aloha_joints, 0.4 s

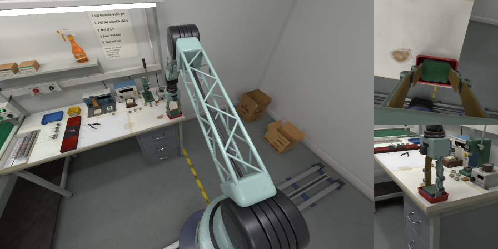R joints 5 67 74 0 39 -7, 972 -80 38, 0 0 -100, 4 -100 0, 83. Torso joints 228. Camera 53 179 896, 62 -26 -74, -39 -92 0
[0.084, 1.163, 1.293, -0.002, 0.689, -0.126, 0.47, 0.228]

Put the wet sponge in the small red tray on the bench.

[0.084, 1.164, 1.293, -0.002, 0.689, -0.126, 0.56, 0.228]
